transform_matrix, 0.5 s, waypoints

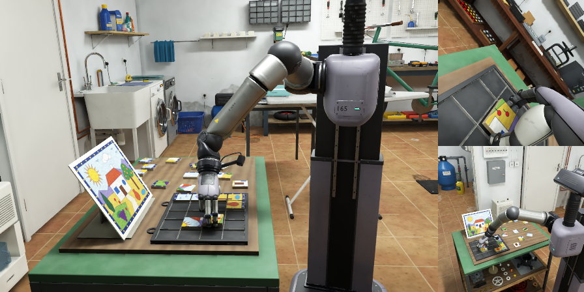R 543 -313 838, 1 0 -100, 97 25 1, 46, tips 13 9 105, 20 67 106, 6 67 105, -8 36 47. Base. Camera 1337 -6 1266, -91 -32 -27, -33 94 -4
matrix: -0.248 0.969 0.009 0.543 0.969 0.248 -0.004 -0.313 -0.006 0.007 -1.000 0.838; gripper: 0.046; thumb: 0.013 0.009 0.105; index: 0.020 0.067 0.106; middle: 0.006 0.067 0.105; ring: -0.008 0.036 0.047
base: 0.000 0.000 0.000

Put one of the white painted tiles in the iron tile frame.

matrix: -0.249 0.969 0.007 0.543 0.969 0.249 -0.007 -0.313 -0.009 0.005 -1.000 0.830; gripper: 0.031; thumb: 0.014 0.021 0.104; index: 0.020 0.061 0.104; middle: 0.005 0.061 0.104
